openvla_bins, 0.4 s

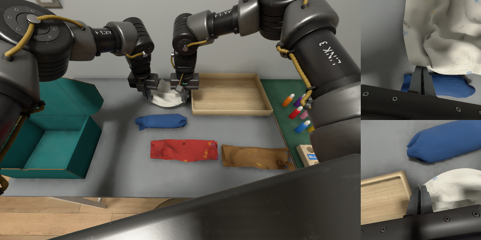R 17 -99 674, 0 57 82, -100 -1 1, 2. L -145 -101 676, 0 57 82, 99 12 -8, 2. Base. Head -14 55. Camera 577, 0 -57 -82

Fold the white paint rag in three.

128 125 123 128 128 128 8 127 125 123 128 128 128 11 128 128 128 128 128
